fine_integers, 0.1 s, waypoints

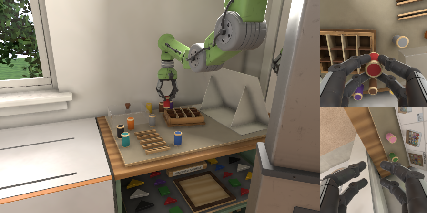R 709 -52 250, 22 20 -96, -27 95 14, 24, tips 18 -20 147, 18 20 147, -18 20 147, -18 -20 147. L 439 490 145, -1 -1 -100, -43 90 0, 11, tips 19 14 146, 18 -13 147, -18 -13 147, -18 14 146. Base. Camera -588 233 494, 90 26 -35, 28 -96 1
70926,-5224,25030,-3650,28630,2473,2351,1842,-1983,14667,1842,1968,14652,-1842,1968,14652,-1842,-1969,14653,43852,48989,14528,6899,-30496,37,1130,1855,1449,14646,1842,-1281,14676,-1842,-1312,14651,-1842,1376,14614,0,0,0

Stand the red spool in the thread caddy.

70959,-5247,25007,-3611,28745,2542,2343,1842,-2031,14613,1842,2001,14662,-1842,2001,14662,-1842,-2002,14663,49254,48407,13965,6922,-30624,20,0,1848,1239,14565,1842,-892,14531,-1842,-1016,14520,-1842,1036,14484,-34,-44,-3
